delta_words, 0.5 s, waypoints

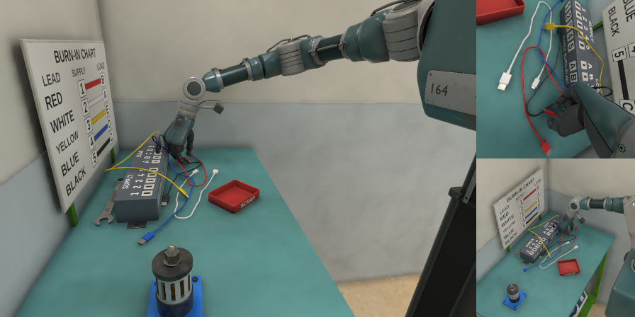R -163 345 829, 3 93 38, -49 34 -80, 10, tips 15 29 124, 15 64 125, 6 44 74, -10 40 66, -21 39 59. Base. Camera 1194, 2 39 92, 100 -4 0

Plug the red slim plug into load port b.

R down 8 away 6 tipnear 9 ccw 5 tipleft 3 open 1t500500500i499500500m500500499r500501499l500500500 B500500500
